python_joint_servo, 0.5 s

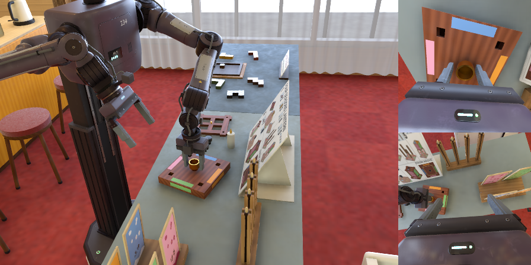R joints 13 94 4 141 -72 -5 -49, 420 -276 1154, 52 13 -84, 20 -98 -2, 110. L joints 69 9 -100 80 -73 -18 76, 415 -16 852, 0 1 -100, 99 10 0, 53. Torso joints 830. Base. Camera 1028 -928 1694, -45 71 -54, 86 50 -6
right.servo_j([0.225, 1.635, 0.066, 2.468, -1.257, -0.087, -0.855])
right.gripper.move(0.110)
left.servo_j([1.201, 0.154, -1.748, 1.392, -1.276, -0.322, 1.325])
left.gripper.move(0.053)
torso.move(0.830)
base.move(0.000, 0.000, 0.000)

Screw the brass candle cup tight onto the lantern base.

right.servo_j([0.226, 1.634, 0.065, 2.468, -1.258, -0.087, -0.855])
left.servo_j([1.207, 0.152, -1.754, 1.392, -1.273, -0.316, 1.331])
left.gripper.move(0.035)
